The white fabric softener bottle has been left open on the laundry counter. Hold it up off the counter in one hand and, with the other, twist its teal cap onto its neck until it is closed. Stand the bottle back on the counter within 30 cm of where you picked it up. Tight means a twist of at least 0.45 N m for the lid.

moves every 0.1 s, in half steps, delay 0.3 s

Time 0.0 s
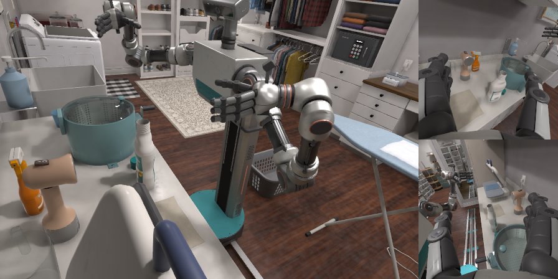C531 R414542514538514409408510463126t500425645i523574647m500574647r477574647e399597625 L512559401401511508507488599126t500576645i523426647m500426647r477426647e585632416

hold
B500500505
B500500518
B500500535
B500500550
B500500560
B500500565
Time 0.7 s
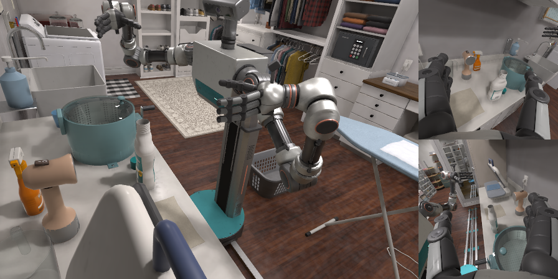C531 R415542510541514410409510460126t500425645i523574647m500574647r477574647e397597622 L517559400401511504503488599126t500576645i523426647m500426647r477426647e588632418

B500500565
B500500560
B500500550
B500500536
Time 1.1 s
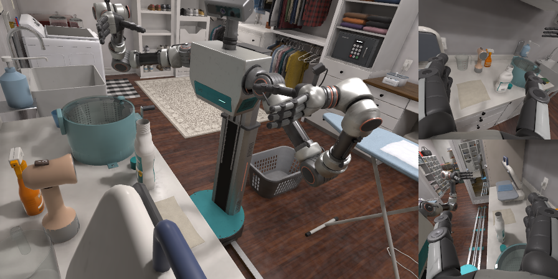C531 R426542488557514419418510444126t500425645i523574647m500574647r477574647e388597597 L546559399402511486485488598126t500576645i523426647m500426647r477426647e611632429

B500500518
hold
hold
hold
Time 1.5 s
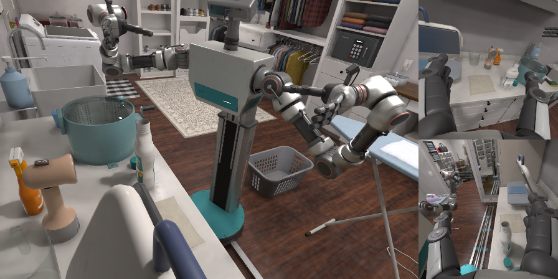C531 R436542473568515428426510433126t500425645i523574647m500574647r477574647e383597573 L567559402404511473472488595126t500576645i523426647m500426647r477426647e629632442

hold
hold
R504500498501504502500t500503500i500497500m500497500r500497500 L492508502
R503502497502508505500t500509500i500491500m500491500r500491500 L477516508501502497500
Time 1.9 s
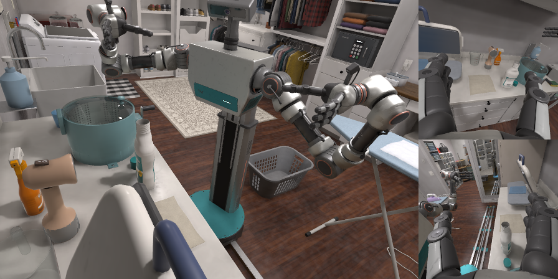C531 R435542474568514428426510433126t500425645i523574647m500574647r477574647e383597572 L566559402404511473472488595126t500576645i523426647m500426647r477426647e630632442

R506504495505512511500t500511500i500488500m500488500r500488500 L460530514503504497500
R510506493509518516500t500510499i500489499m500489499r500489499 L444542517503506497500
R514508487511524519500t500508499i500490499m500490499r500490499 L430554521504508494500
R518510485512526521500t500507500i500489500m500489500r500489500 L423562524506508493500
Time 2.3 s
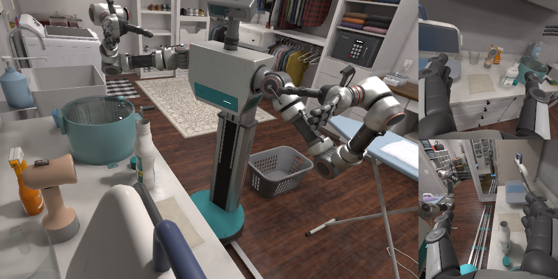C531 R436543473564517425424509436119t500430646i523567647m500567647r477567647e382596573 L563562403404512474472488595126t500576645i523426647m500426647r477426647e629633443

R518512485511528524500t500506500i500488500m500488500r500488500 L420566528504508494500
R517512484512528525500t500507500i500494500m500494500r500494500 L418566528504506494500
R517514484513526525500t500508500i500495500m500495500r500495500 L418566528504506494500
R517514484513524525500t500509499 L420566528504506494500
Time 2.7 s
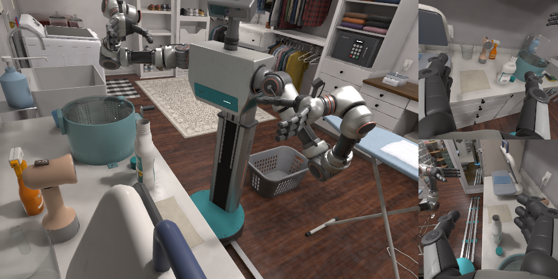C531 R439545470547532418413502451096t500440645i523553647m500553647r477553647e381588572 L547574408404517479477486596126t500576645i523426647m500426647r477426647e626639446

R516516482514524526500t500501500i500497500m500497500r500497500 L421566529502506495500
R517518479514522526500t500512500i500491500m500491500r500491500 L421568529502506495500
R517520479514522526500t500502500i500499500m500499500r500499500 L421568529502504495500
R515522480515520528500t500507500i500498500m500498500r500498500 L422568531500502496500
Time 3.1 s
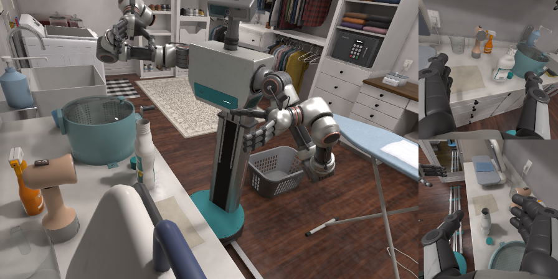C531 R442549466523547415406488468081t500448645i523547647m500547647r477547647e382578565 L529588414404522484480484597126t500576645i523426647m500426647r477426647e622645449

R514526478516518530500t500499500i500504500m500504500r500504500 L423570533500502496500
R515528475514516531500 L424570535
R514532474512514532500t500499500 L424570537497500499500e459540536
R512536473513510534500i500501500m500501500r500501500 L427572538496498500500e457542546
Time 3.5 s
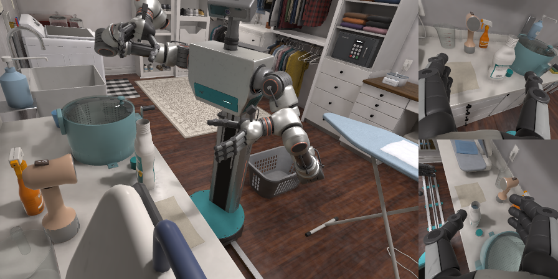C531 R445554462498559419406471481073t500453645i523544647m500544647r477544647e386567553 L512603421404525487483484597126t500576645i523426647m500426647r477426647e616652453

R510540474511506534500 L429572541496494500500e460542558
R507542473508504536500 L432572544494490501500e463542572
R503548472505498535500 L438574548490488502500e468542594
R501550473501494535500 L445574549487484506500e476538612
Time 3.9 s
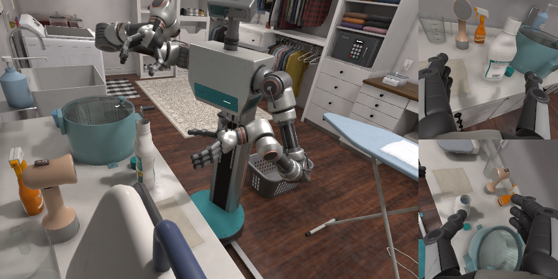C531 R447561456476563426415450485076t500452645i523546647m500546647r477546647e392559541 L496619429404525486482486597126t500576645i523426647m500426647r477426647e608660461

R499550474497490532500 L456566549484480509500
R496546477495488528500 L468554545484478509500
R497538484495490522500 L482540537486482508500e494506606
R498528490494492516500 L492526526490486507500e495500581
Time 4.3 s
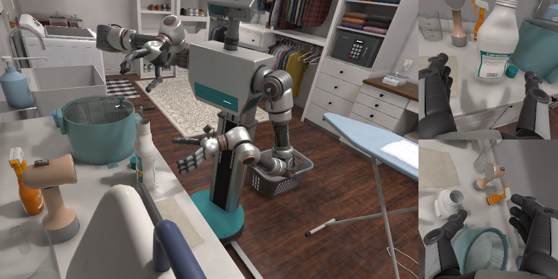C531 R447571450461556427431429482076t500452645i523546647m500546647r477546647e397558533 L483634439406520474472493596126t500576645i523426647m500426647r477426647e601669480

R499514494497494508500 L499514512e497498546
Le498500514
hold
hold
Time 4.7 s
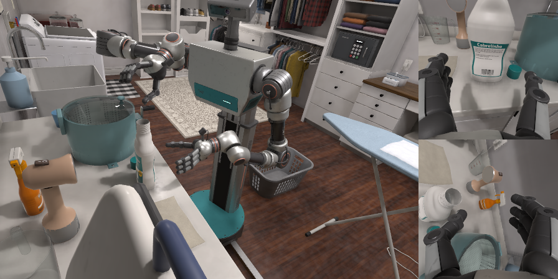C531 R447579447458547422444419481076t500452645i523546647m500546647r477546647e396563532 L479641446409511461461500592126t500576645i523426647m500426647r477426647e599671503

R500500500 L489500496
L474502490
L453504480499500498500
L437506474
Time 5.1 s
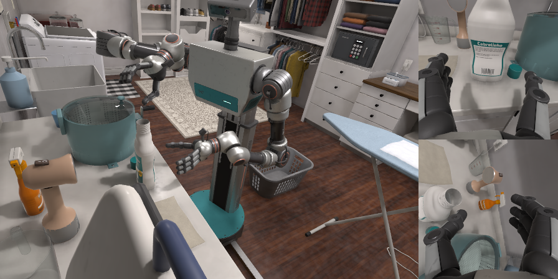C531 R447579446459547422444419480076t500452645i523546647m500546647r477546647e396563532 L479642446409511461461500592126t500576645i523426647m500426647r477426647e599671505

L429506469
L428508467
L438508475
L454506481t500497500i500503500m500503500r500503500
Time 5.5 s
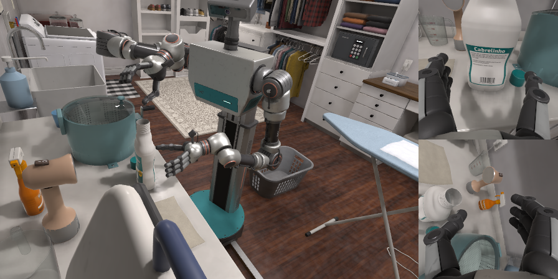C531 R447579446459547422444419480076t500452645i523546647m500546647r477546647e396563532 L468643441409512461461500592126t500576645i523426647m500426647r477426647e589673501

L473504488t500491500i500509500m500509500r500509500
L486502493t500488500i500512500m500512500r500512500
L494500496t500489500i500511500m500511500r500511500
L497498499t500492500i500511500m500511500r500511500
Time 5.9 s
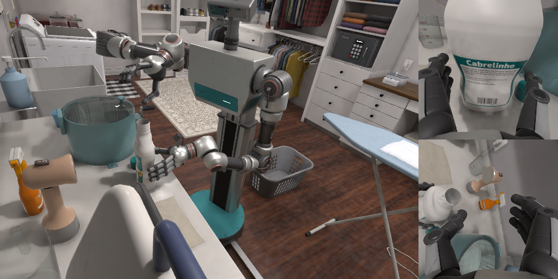C531 R447579446459547422444419480076t500452645i523546647m500546647r477546647e396563532 L456644436409512461461500592126t500574645i523428647m500428647r477428647e576674495

Lt500493500i500511500m500511500r500511500
Lt500494500i500510500m500510500r500499500
Li500499500m500504500
Lt500498501i500502500r500504500
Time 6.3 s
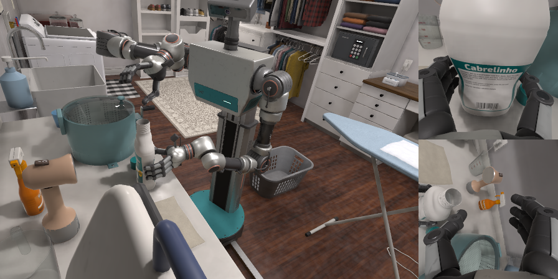C531 R447579446459547422444419480076t500452645i523546647m500546647r477546647e396563532 L454644435409512461461500592101t500561646i523443647m500443647r477441647e574674494

Lt500483502i500511501m500509501r500513501
Lt500469500i500520500m500517500r500520500
Lt500464499i500521500m500520500r500520501
Lt500463497i500523499m500522499r500523500
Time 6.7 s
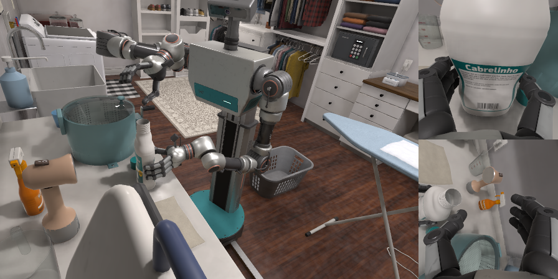C531 R447579446459547422444419480076t500452645i523546647m500546647r477546647e396563532 L454644435409512461461500592096t500560646i523445647m500447647r477442647e574674494

Lt500463496i500523499
R498510501502498499500 L501496502i500523499
R496522502506494499500 L503490501
R493540503515488500500e487510519 L508482498500504500500
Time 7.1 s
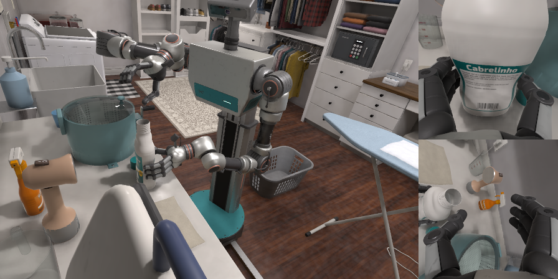C531 R447579446459547422444419480076t500452645i523546647m500546647r477546647e396563532 L454644435409512461461500592089t500556646i523447647m500449647r477445647e574674494

R489556505520484500500e483516525 L516470497498508501500
R490568507524480500500e480524529 L531464495498512501500
R490576507529478500500e483530525 L542460492500516500500
R489578505530478499500e485524525 L554458488501520502500e558484430
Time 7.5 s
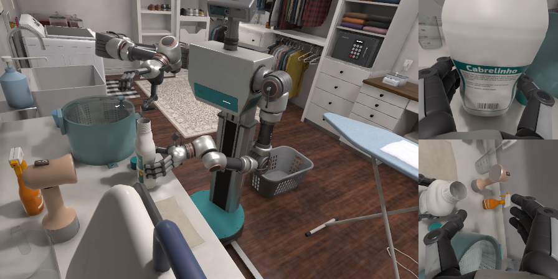C531 R445585446464553424446421471076t500452645i523546647m500546647r477546647e395565534 L455642435408512463463500593089t500556646i523448647m500450647r477445647e574674493

R489578505530478499500e486518522 L560462488501522502500
R491572509530476499500 L557466489500522500500
R491568509530476499500 L550470488498520501500
R491566509530478499500 L538478492498514501500
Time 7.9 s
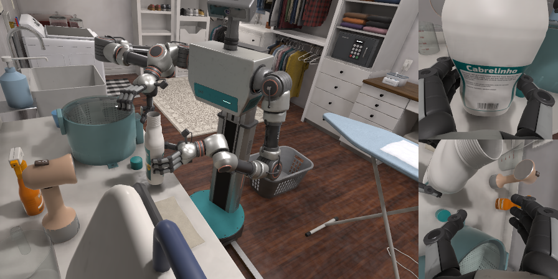C531 R443603448475569432452430447076t500452645i523546647m500546647r477546647e391571540 L465635434404512475475500597089t500556646i523448647m500450647r477445647e584672480

R491562509530478499500 L525484493500510500500
R492558510530476499500 L512490497
R493556510529476500500 L504494500
R494552511529478500500e506498489
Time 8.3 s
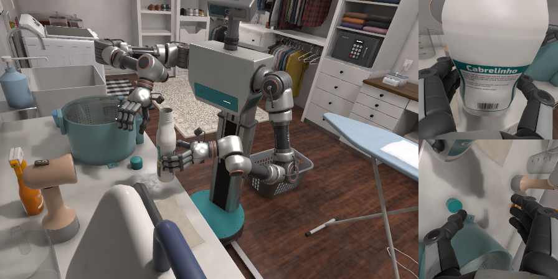C531 R441618449487583446464445425076t500452645i523546647m500546647r477546647e389574542 L475630432402512487487500599089t500556646i523448647m500450647r477445647e597666467

R494550511530478499500e510492482
R496546511530478499500e512498477
R498542510530476499500
R499540512529476500500
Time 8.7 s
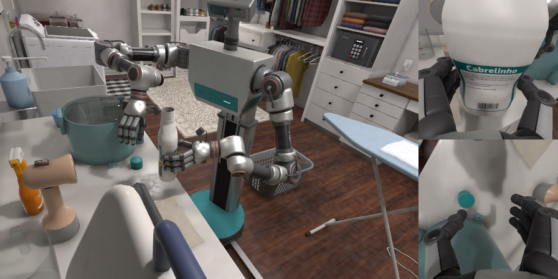C531 R440631452495593464478464409076t500452645i523546647m500546647r477546647e390575541 L475629432401512489489500599089t500556646i523448647m500450647r477445647e599665465

R500538513529478500500
R500530513529480500500
R501526511525482502500
R502520508518486501500
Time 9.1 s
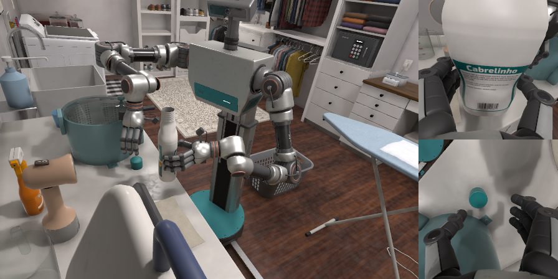C531 R439640455500599486496486401076t500452645i523546647m500546647r477546647e392575536 L475629432401512489489500599089t500556646i523448647m500450647r477445647e599665465

R501512506512490501500
hold
R499500503502500499500
hold
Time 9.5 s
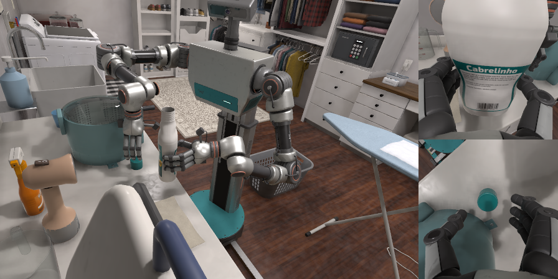C531 R439646457500600502508502400076t500452645i523546647m500546647r477546647e396577530 L476629431401512489489500599089t500556646i523448647m500450647r477445647e599665465

R501500502500500500500
hold
hold
hold
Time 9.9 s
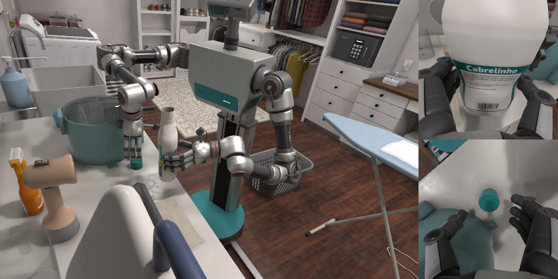C531 R439646457500600504509504400076t500452645i523546647m500546647r477546647e396577529 L475629432401512489489500599089t500556646i523448647m500450647r477445647e599665465

L501498502
hold
hold
L501496502
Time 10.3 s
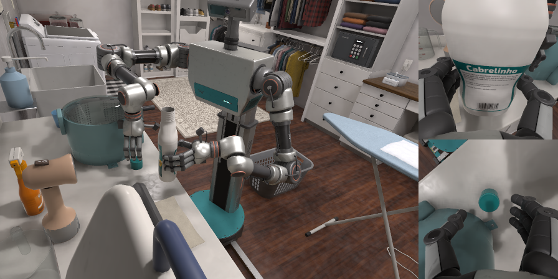C531 R439646457500600504509504400076t500452645i523546647m500546647r477546647e396577529 L476629432401512489489500599089t500556646i523448647m500450647r477445647e599665465

hold
R499504503
R499512503
R497526503
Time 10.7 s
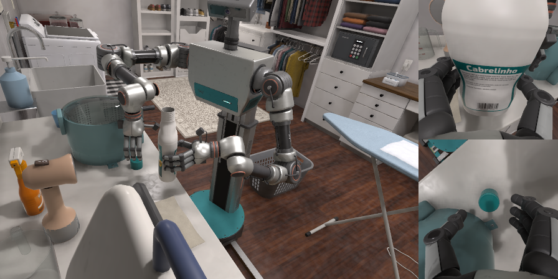C531 R439646457500600504509504400076t500452645i523546647m500546647r477546647e396577529 L475629432401512489489500599089t500556646i523448647m500450647r477445647e599665465

R497540503
R496548502
R498546501
R501536502t500505500i500494500m500494500r500494500
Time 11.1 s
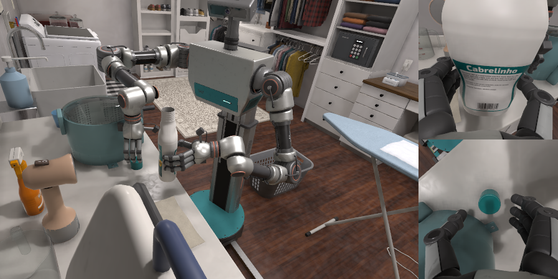C531 R439650458500600504509504401076t500452645i523546647m500546647r477546647e396579529 L475629432401512489489500599089t500556646i523448647m500450647r477445647e599665465

R501522502t500511500i500489500m500489500r500489500
R501512502i500488500m500488500r500488500
Rt500511500i500488500m500488500r500488500
Rt500511500i500489500m500489500r500489500
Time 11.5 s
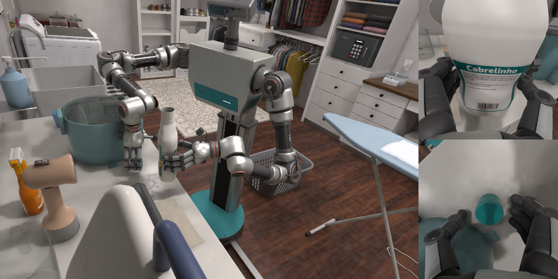C531 R438659458500600504509504401071t500454645i523543647m500543647r477543647e396584529 L475629432401512489489500599089t500556646i523448647m500450647r477445647e599665465

Rt500504499i500498500m500498500r500498500
Rt500515496i500493498m500493498r500493498
Rt500526492i500488497m500486497r500488497
Rt500531488i500483496m500480495r500483496
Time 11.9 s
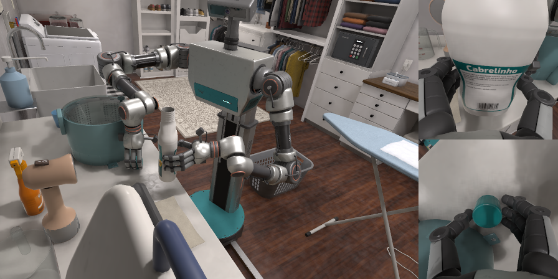C531 R438660458500600504509504400046t500466646i523530647m500530647r477530647e396585529 L475629432401512489489500599089t500556646i523448647m500450647r477445647e599665465

Rt500525490i500488497m500477494r500489497
Rt500523491i500487497m500474493r500491498
Rt500520494i500489498m500479496r500493499
Rt500517495i500491498m500480496r500495499
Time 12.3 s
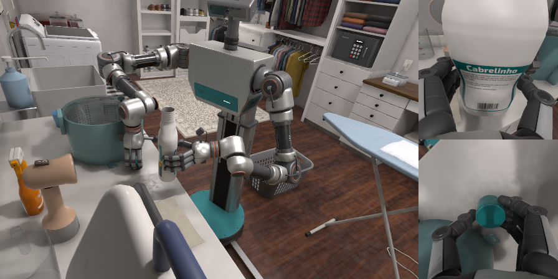C531 R438660458500600504509504400042t500473644i523524645m500533647r477522645e396585529 L475629432401512489489500599089t500556646i523448647m500450647r477445647e599665465

R500496500t500526490i500486496m500473493r500490497e501490497
R500488500t500529488i500485496m500472492r500489497
R501472497500498500500t500531487i500484495m500471491r500488496
R501452493500494500500
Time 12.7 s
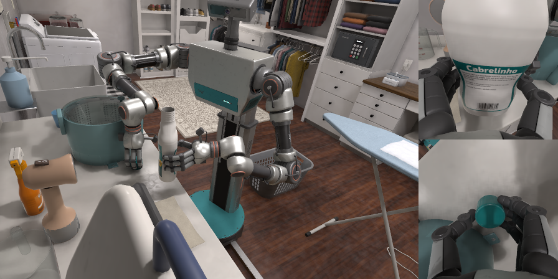C531 R438660458500600504509504400042t500472644i523524646m500532647r477522645e396585529 L475629432401512489489500599089t500556646i523448647m500450647r477445647e599665465

R500436485500488500500
R497424475500480500500
R494418468500472500500
R490418463500466500500
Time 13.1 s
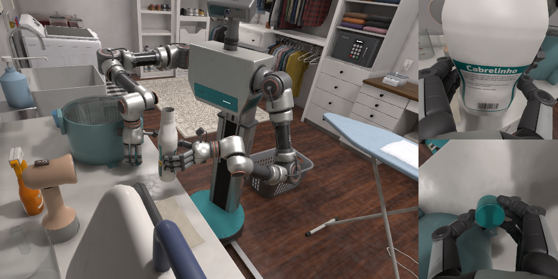C531 R438653456500600504512504401042t500472644i523523646m500532647r477521645e397581529 L475629432401512489489500599089t500556646i523448647m500450647r477445647e599665465

R489422461500464500500e520458480
R489424461500464500500e524458476
R492428462500462500500
R495432465500462500500
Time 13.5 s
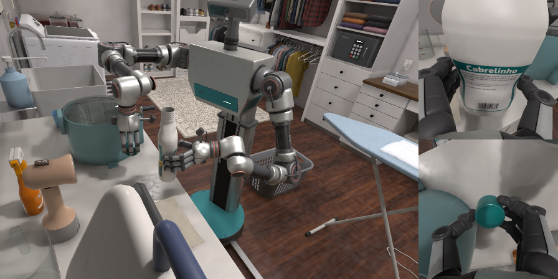C531 R436635449500600504534503406042t500472644i523523646m500532647r477521645e399573525 L475629432401512489489500599089t500556646i523448647m500450647r477445647e599665465

R496432467500462500500
R497434469500462500500
R499438470500462500500
R505440472500464500500
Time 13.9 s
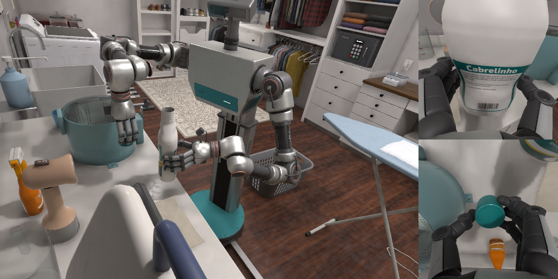C531 R435620441499600503559503419042t500472644i523523646m500532647r477520645e405565520 L475629432401512489489500599089t500556646i523448647m500450647r477445647e599665465

R505442473500464500500
R506444475500462500500e533472481
R509450476500462500500e534476482
R512450479497462499500e532480479
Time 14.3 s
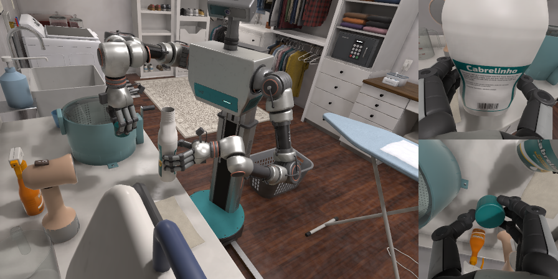C531 R435606434499600503579503439042t500472644i523523646m500532647r477520645e411560515 L475629432401512489489500599089t500556646i523448647m500450647r477445647e599665465

R513454481499462498500e534480482
R514456483500462500500
R519458485498464501500
R522460486498464501500e535470486
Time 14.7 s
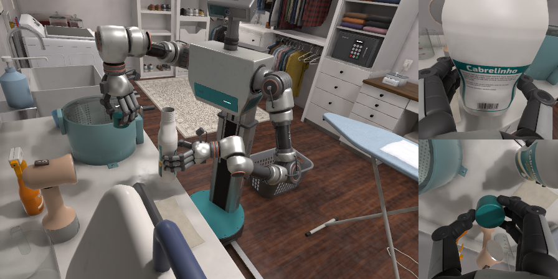C531 R437595429499600502594502465042t500472644i523523646m500532647r477520645e419555510 L475629432401512489489500599089t500556646i523448647m500450647r477445647e599665465

R521462488500462500500t500530488e539464489
R524464489500462500500e537474490
R527468492500462500500
R528472494500464500500
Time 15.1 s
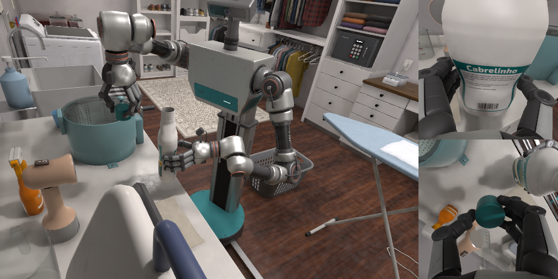C531 R441586425498600502600502492042t500472644i523523646m500532647r477520645e426550506 L475629432401512489489500599089t500556646i523448647m500450647r477445647e599665465

R530474493499464498500
R533476496499462498500
R535478499500462500500e528476498
R538480500500462500500e528472503
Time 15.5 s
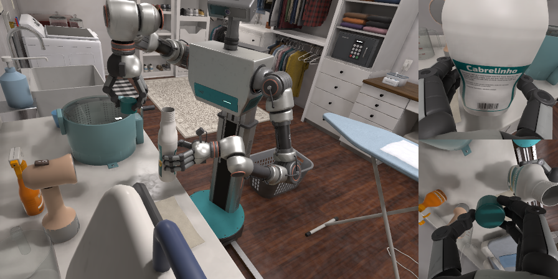C531 R446579423498600502598501521042t500472644i523523646m500532647r477520645e434546504 L475629432401512489489500599089t500556646i523448647m500450647r477445647e599665465

R540482501499464498500
R543486502499464498500
R544488504499462498500
R545490506500462500500e514494498
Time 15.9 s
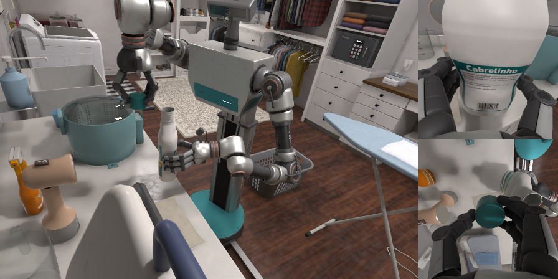C531 R454575422499600501588501548042t500472644i523523646m500532647r477520645e440542503 L476629432401512489489500599089t500556646i523448647m500450647r477445647e599665465

R548494509500462500500e515480504
R551496512499462498500e511480506
R551496512499464498500
R550500513499464498500
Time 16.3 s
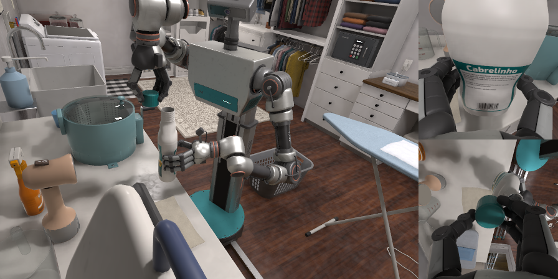C531 R464573423499600500570500571042t500472644i523523646m500532647r477520645e443541502 L475629432401512489489500599089t500556646i523448647m500450647r477445647e599665465

R548504513499464498500
R546506514500464500500
R543504513500470500500
R538504511501476497500
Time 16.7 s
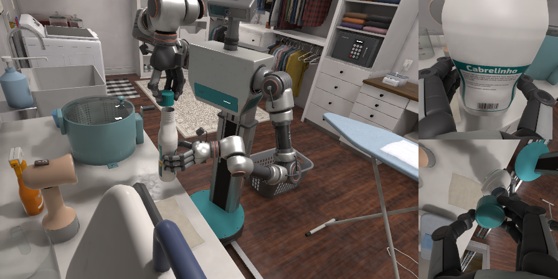C531 R475572425500600500548500588042t500472644i523523646m500532647r477520645e445538502 L475629432401512489489500599089t500556646i523448647m500450647r477445647e599665465

R528504509501484497500e506496499
R519502507e505494502
R511500504500498500500
R506500504
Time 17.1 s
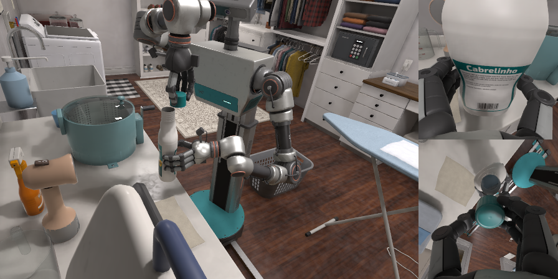C531 R484574428501600500528500596042t500472644i523523646m500532647r477520645e446539502 L476629432401512489489500599089t500556646i523448647m500450647r477445647e599665465

R503498503
hold
R501500502t500529489i500484494
hold
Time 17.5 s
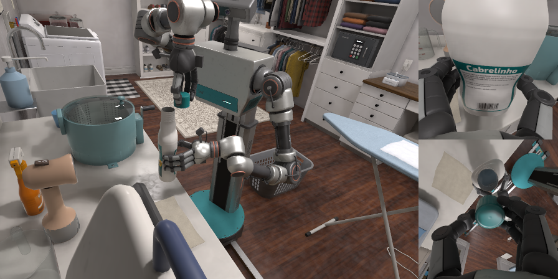C531 R486574428500600500526500597042t500472644i523523646m500532647r477520645e447539502 L475629432401512489489500599089t500556646i523448647m500450647r477445647e599665465

hold
R491500504
R479502507
R466506511
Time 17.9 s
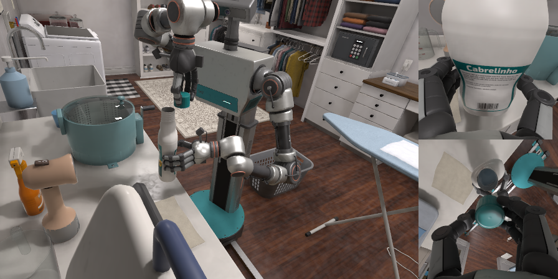C531 R486574428501600500526500597042t500472644i523523645m500532647r477520645e447539502 L475629432401512489489500599089t500556646i523448647m500450647r477445647e599665465

R454510514501500502500
R460514514
R473516508
R488516503
